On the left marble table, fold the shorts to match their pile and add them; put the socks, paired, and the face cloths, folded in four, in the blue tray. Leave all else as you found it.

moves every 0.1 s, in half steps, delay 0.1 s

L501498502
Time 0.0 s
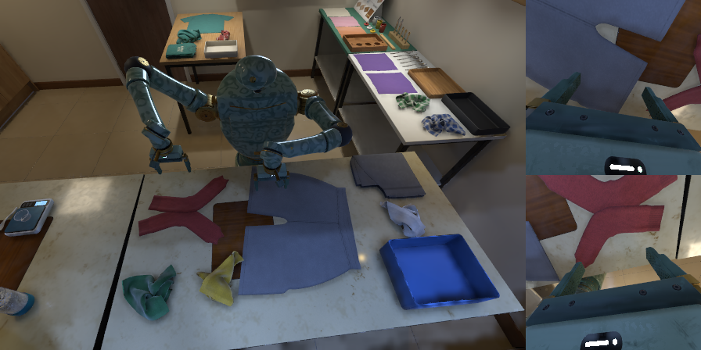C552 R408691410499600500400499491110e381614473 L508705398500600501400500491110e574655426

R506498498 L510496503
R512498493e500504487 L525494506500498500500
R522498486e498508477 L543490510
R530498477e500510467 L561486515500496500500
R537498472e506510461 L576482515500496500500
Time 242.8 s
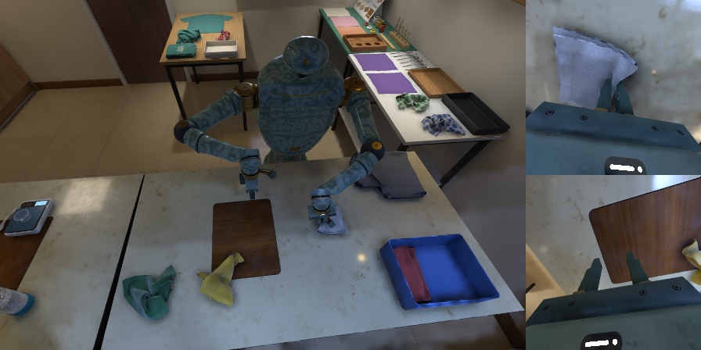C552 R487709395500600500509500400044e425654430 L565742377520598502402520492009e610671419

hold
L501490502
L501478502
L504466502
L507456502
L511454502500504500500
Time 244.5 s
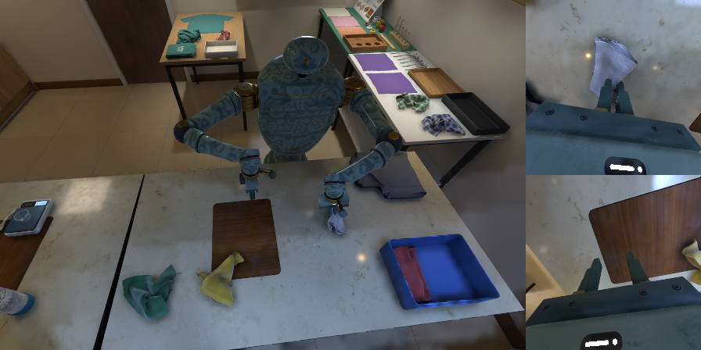C552 R487709395500600500509500400044e425654430 L573723378518598499402518501009e622660420

L511470504500512503500
L519452508501518504500
L521440512501522504500
L521436512502526503500
L518440511502528503500
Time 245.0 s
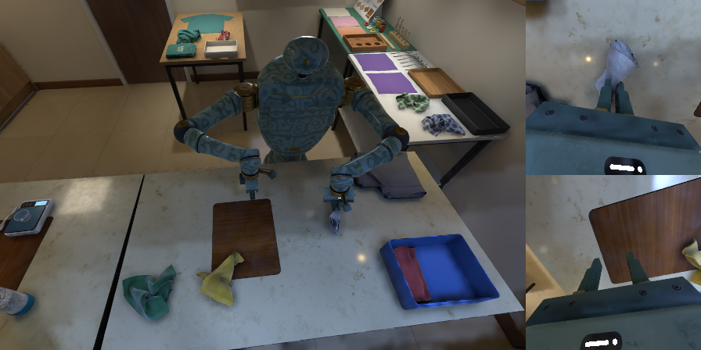C552 R487709395500600500509500400044e425654430 L576714379515599497402515513009e628655421

L517444512501530502500
L516446515501532502500
L515448516501532502500
L514448515501534502500
L512450516503534500500
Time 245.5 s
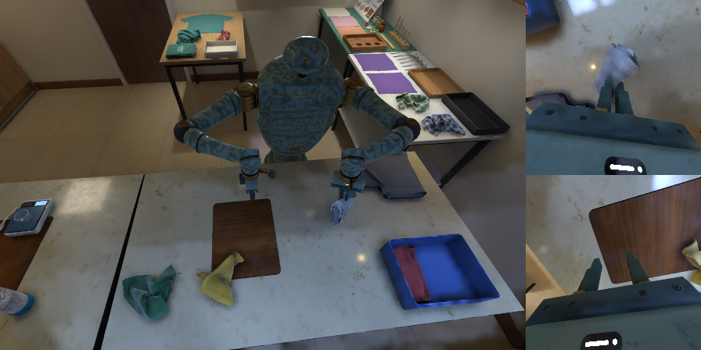C552 R487709395500600500509500400044e425654430 L581698383511599494410512542008e636647425

L510454517503532500500
L509466516501526502500
L506476511501520502500
L502488506
L500494503
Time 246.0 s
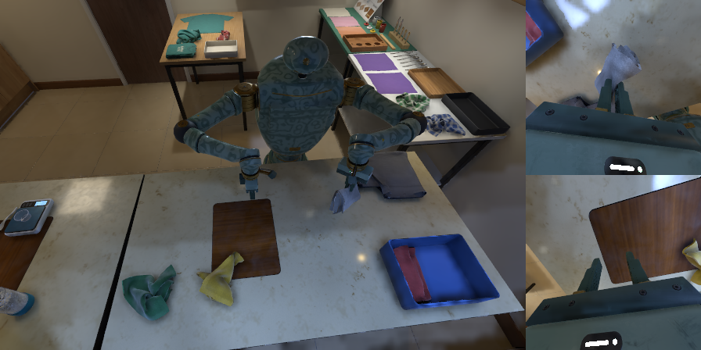C552 R487709395500600500509500400044e425654430 L583689386508599493422510561008e640644427

hold
hold
hold
hold
L500500500500502500500
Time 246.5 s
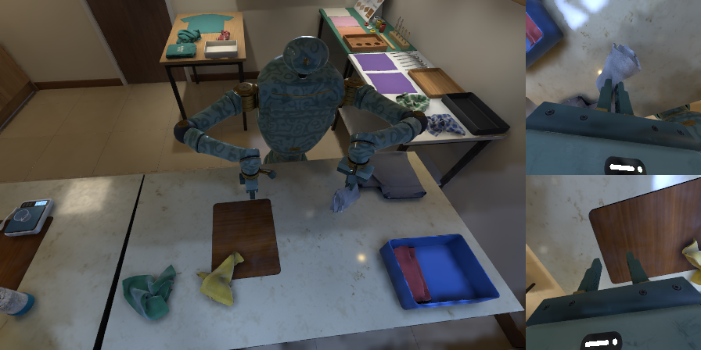C552 R487709395500600500509500400044e425654430 L583688386508599494422510562008e640644427

hold
hold
L500498503
hold
hold
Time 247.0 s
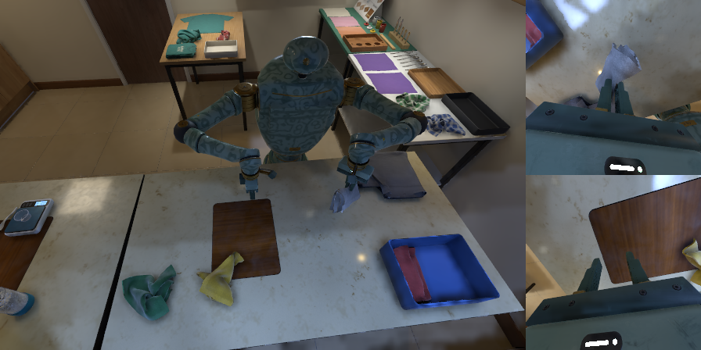C552 R487709395500600500509500400044e425654430 L583688386508599494423510563008e640644427

hold
hold
hold
hold
hold
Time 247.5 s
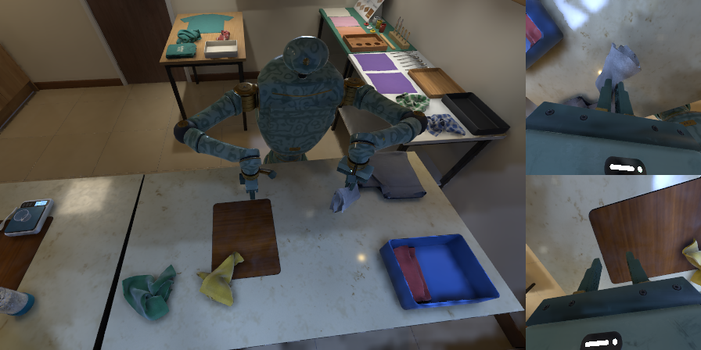C552 R487709395500600500509500400044e425654430 L583688386508599494423510562008e640644427

hold
hold
hold
hold
hold
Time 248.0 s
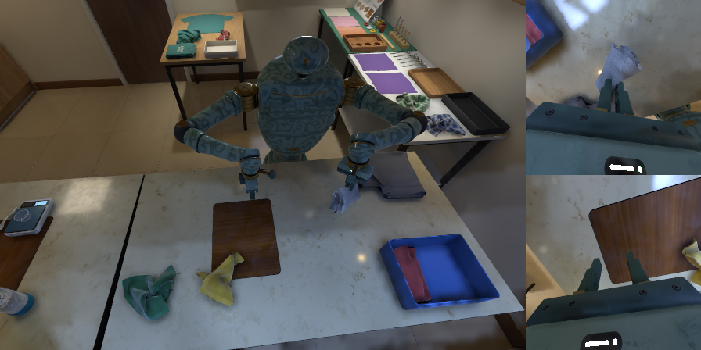C552 R487709395500600500509500400044e425654430 L583688386508599494423510562008e640644428

hold
B500501498
B498504491
B496509481
B495516469
B493521457
B491526447
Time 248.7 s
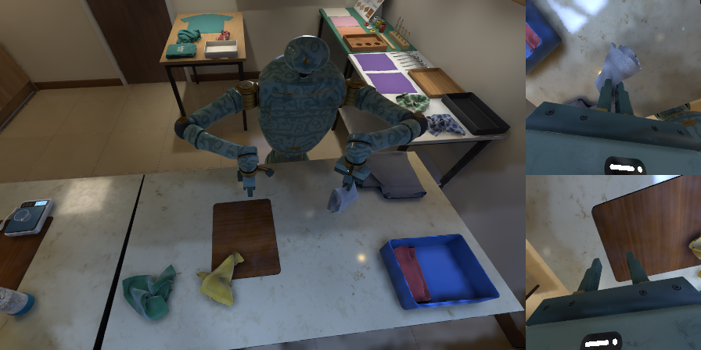C552 R484709401500600500502500400044e424654443 L579688385508599493427510568008e638644422

B490530439
B489534432
B489537426
B489538423
B488539421
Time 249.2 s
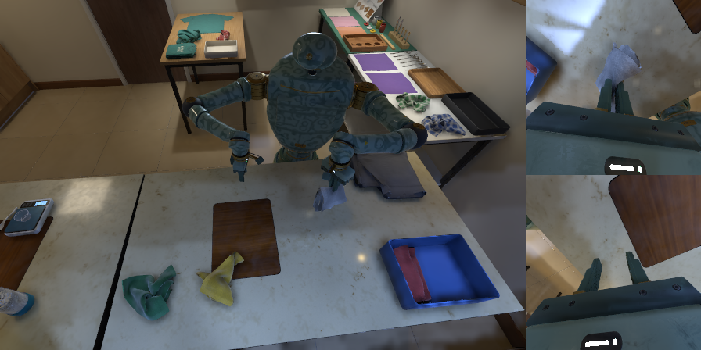C552 R476709421500600500480500402044e426654472 L566688385506599492443510582008e631644409

B488539421
B488538423
B489536426
B489533432
B490530440
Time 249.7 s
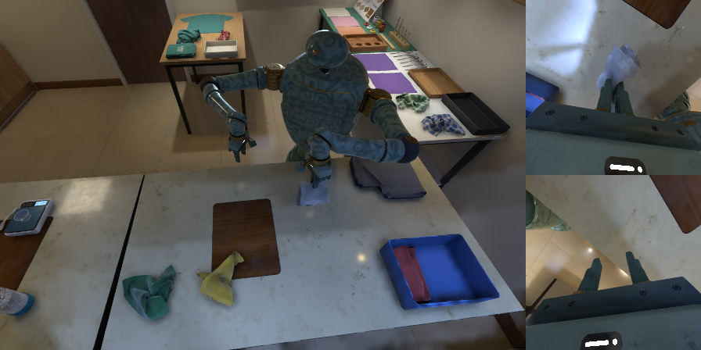C552 R473709449500600500453500412044e439654512 L548688389503599490469510595008e618644393

B492526449
B493521458
B495515468
B497509480
B498504492
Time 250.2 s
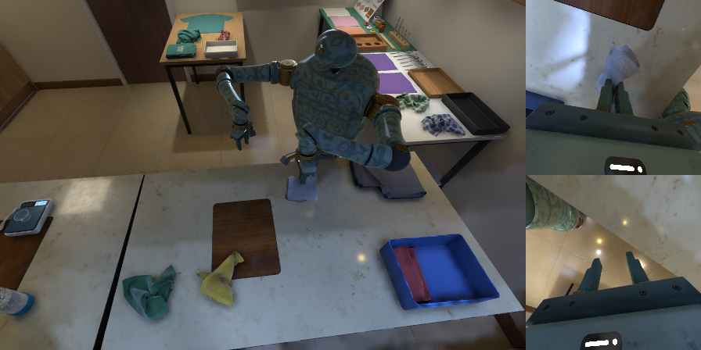C552 R475709467500600500437500422044e454654536 L538688394501599490487510599008e607644385

hold
hold
hold
hold
hold
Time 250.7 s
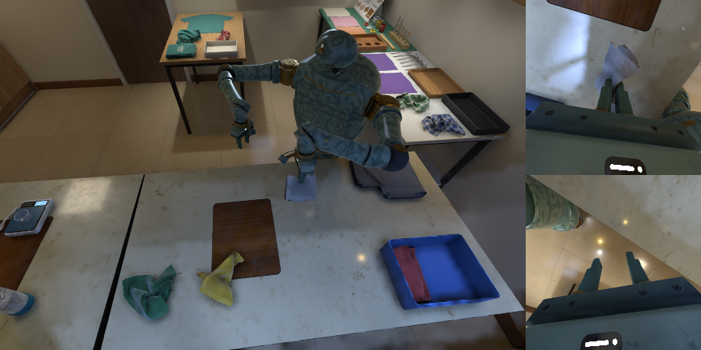C552 R475709468500600500437500422044e454654537 L537688395501599490488510599008e607644385

hold
hold
hold
hold
hold
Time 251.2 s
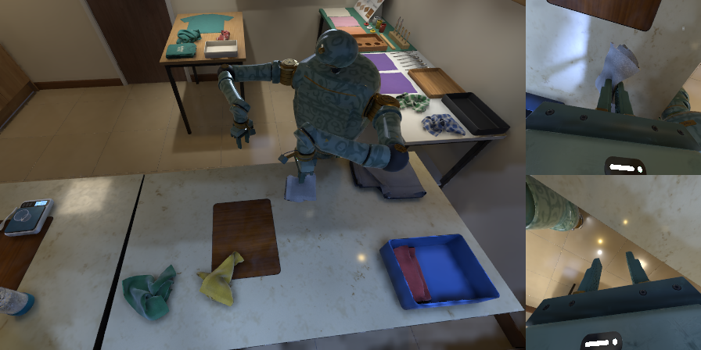C552 R475709468500600500437500422044e454654537 L537688395501599490488510599008e607644385

hold
hold
hold
hold
hold
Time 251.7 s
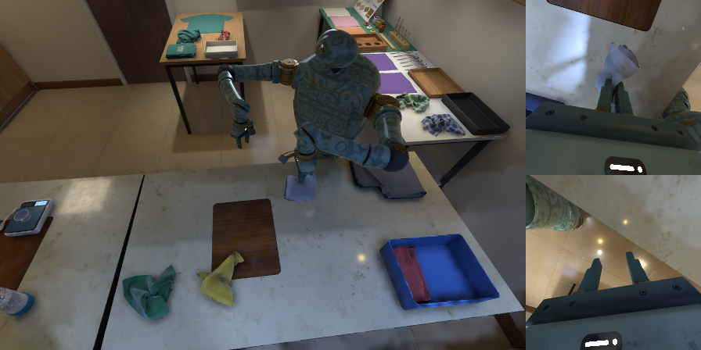C552 R475709468500600500437500422044e454654537 L537688395501599490488510599008e607644385

hold
hold
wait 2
L516496495
L534496489
L556494481497502500500
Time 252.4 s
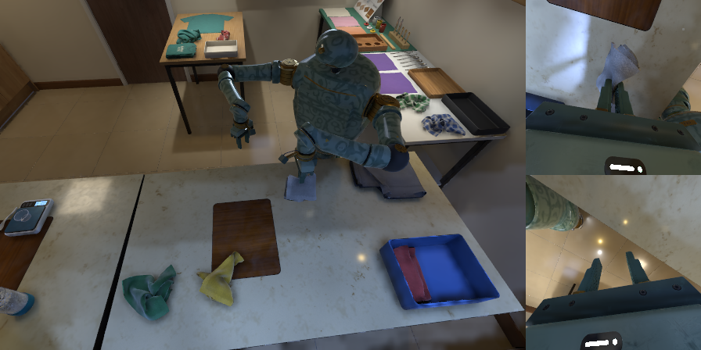C552 R475709468500600500437500422044e454654537 L540688394501599490488510599008e610644384

L571492475
L584490469496502498500
L591490465496502498500
L594490462496502498500
L594490462496502498500
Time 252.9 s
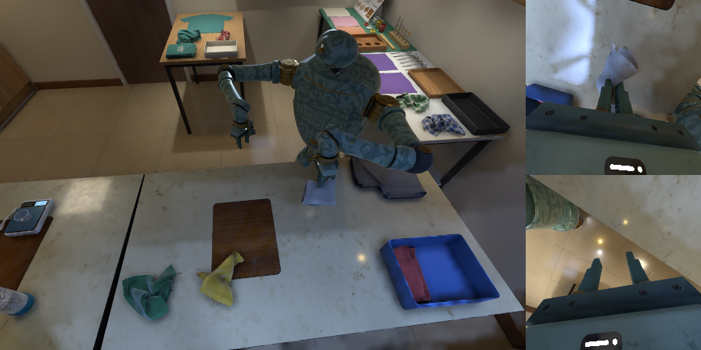C552 R475709468500600500437500422044e454654537 L557686387501599487489513599008e627643383

L594492462496502498500e592514513
L593492461496502498500e589518519
L593494458496502498500
L593494458496502498500
L593494458496502498500
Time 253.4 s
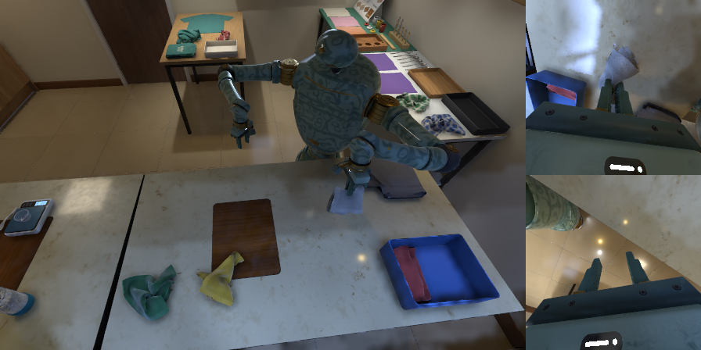C552 R475709468500600500437500422044e454654537 L585684375501599484490516598008e656647389

L590496457496502498500
L589496456494502499500
L589496456492502499500
L592498456492502499500
L594498455492500499500
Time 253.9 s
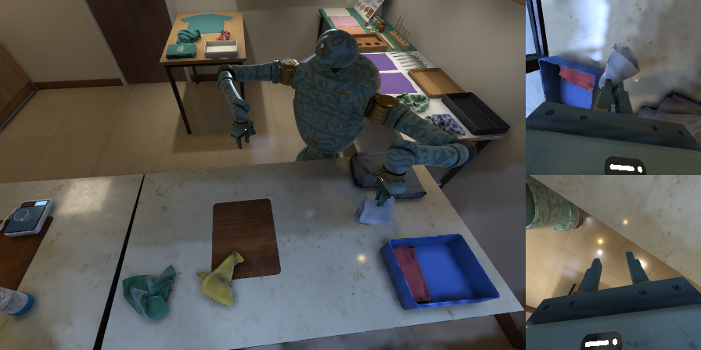C552 R475709468500600500437500422044e454654537 L609683363501598479492521597008e675650400

L594498455492500499500
L593498453490500497500
L591496452490500497500
L590496450492500499500
L589498451492500499500
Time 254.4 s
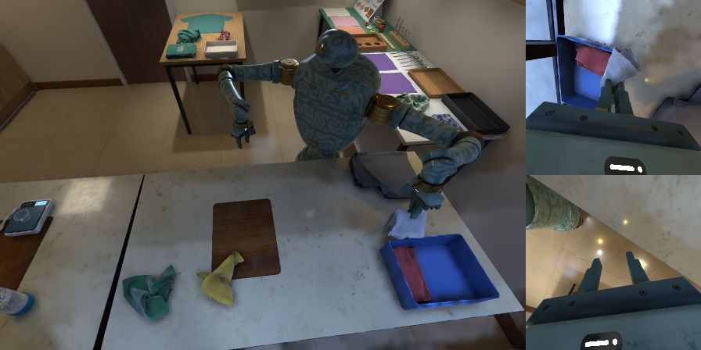C552 R475709468500600500437500422044e454654537 L631683351502596474492526596008e685650409

L587498450492500499500
L584498445490500497500e512506513
L581498442490500497500e505506506
L575498439489500498500e502506499
L572498436489500498500
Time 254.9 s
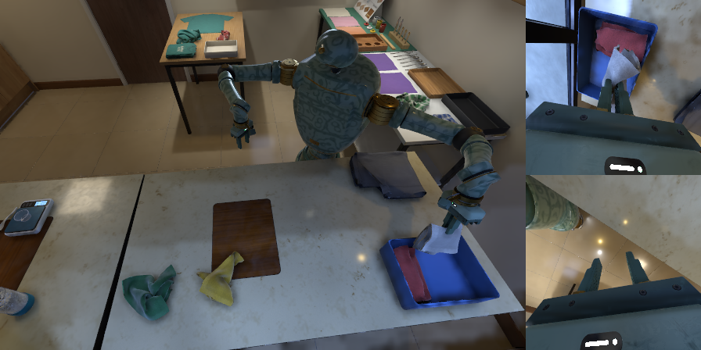C552 R475709468500600500437500422044e454654537 L656683335503594467492533594008e689651414

L567500430489500498500
L562506426487500500500
L555508427486500498500
L547508433488500497500
L534506445489500498500
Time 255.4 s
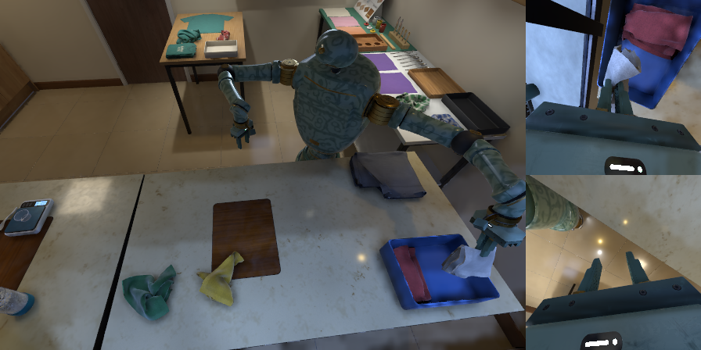C552 R475709468500600500437500422044e454654537 L672684318503592460492540591008e685651409

L523504458492500499500
L510500477494500499500
hold
hold
hold
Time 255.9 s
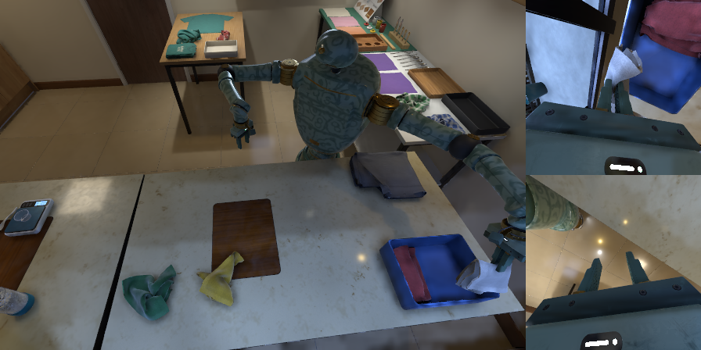C552 R475709468500600500437500422044e454654537 L677686309504589455492545589008e681651405

hold
L500498500497500500500
L500498500
hold
hold
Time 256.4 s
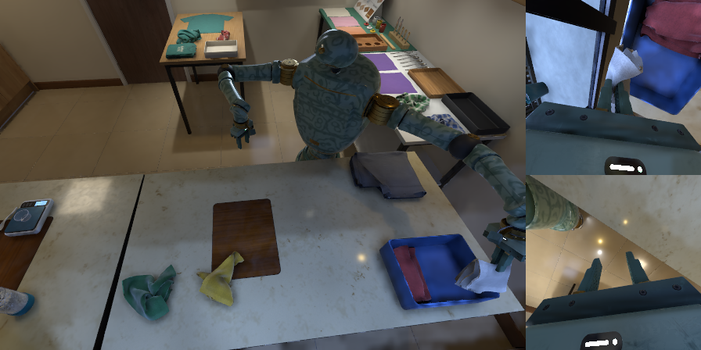C552 R475709468500600500437500422044e454654537 L677686309504589455493545589008e681651405

L500508500
L500522500
L500536500
L498546501
L499554498
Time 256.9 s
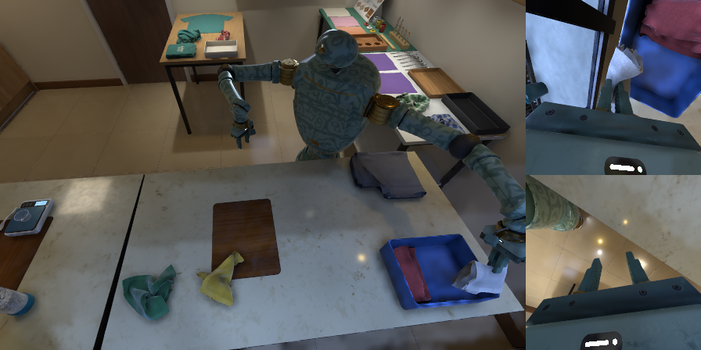C552 R475709468500600500437500422044e454654537 L677692309504589455492545589008e682652406

L501556494497500500500
L501556484496500501500
L502552476494500499500
L503548478
L502546486
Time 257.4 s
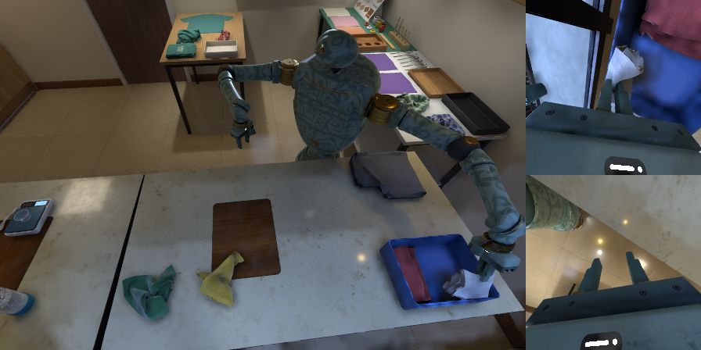C552 R475709468500600500437500422044e454654537 L677705306504588453492547588008e680653404

L501544502500500500500
L499542516503500500500
L498536527507500502500
L497530532511500502500
L496528538513500500500
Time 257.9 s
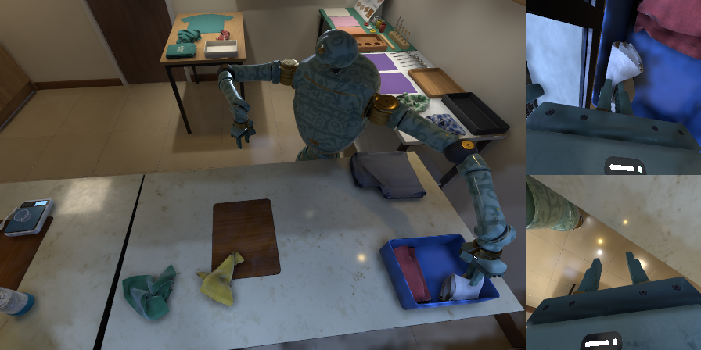C552 R475709468500600500437500422044e454654537 L677718308504590456492544590008e679655403

L496526541511500502500
L497526542511500502500
L497528542514500502500
L496528541514500502500
L498526541513500500500
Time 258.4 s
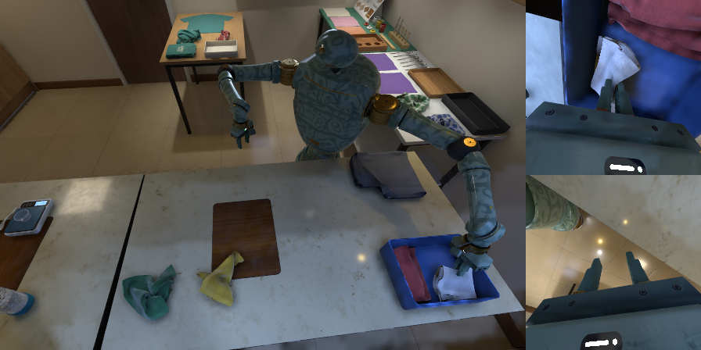C552 R475709468500600500437500422044e454654537 L676726319503594467491534594008e683654407

L497526542514500502500
L497526542517500502500
L496524538516500501500
L496520535514500502500
L497516530511500502500
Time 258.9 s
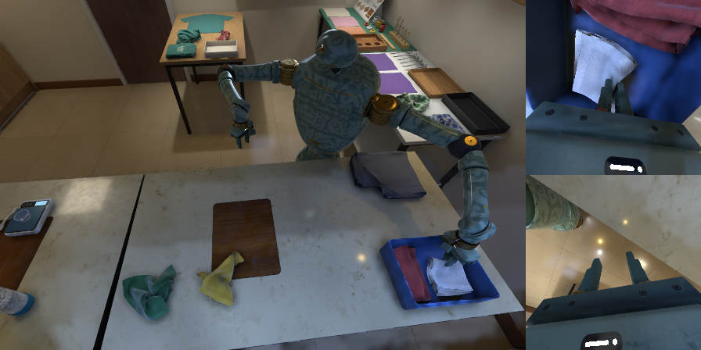C552 R475709468500600500437500422044e454654537 L675733329502598478491522597008e684654409

L500512523510500500500
L498506514508500501500
L499502506
hold
hold
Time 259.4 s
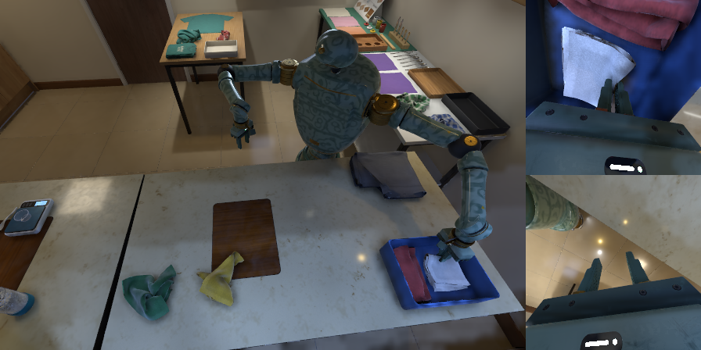C552 R475709468500600500437500422044e454654537 L675735333501599484491516598008e684654408

hold
L500498503500500500510
L499500506500500500505
L500500510500500500514
L498500511
L500500513500500500523
